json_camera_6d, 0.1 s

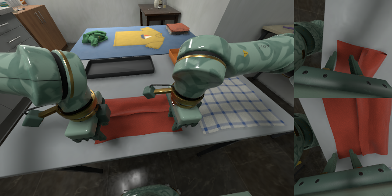R 89 77 331, 0 63 77, -12 -77 63, 38. L -138 100 309, 0 63 77, -12 -77 63, 37. Base. Camera 347, 0 -63 -78
{"right": {"position": [0.089, 0.077, 0.331], "rotation": [-0.992, 0.095, -0.078, -0.123, -0.768, 0.629], "gripper": 0.038}, "left": {"position": [-0.138, 0.100, 0.309], "rotation": [-0.992, 0.096, -0.077, -0.123, -0.769, 0.627], "gripper": 0.037}, "base": [0.000, 0.000, 0.000]}

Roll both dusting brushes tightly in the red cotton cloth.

{"right": {"position": [0.083, 0.084, 0.344], "rotation": [-0.991, 0.102, -0.084, -0.132, -0.766, 0.629], "gripper": 0.038}, "left": {"position": [-0.137, 0.110, 0.321], "rotation": [-0.991, 0.108, -0.076, -0.132, -0.767, 0.628], "gripper": 0.037}, "base": [0.000, 0.000, 0.000]}
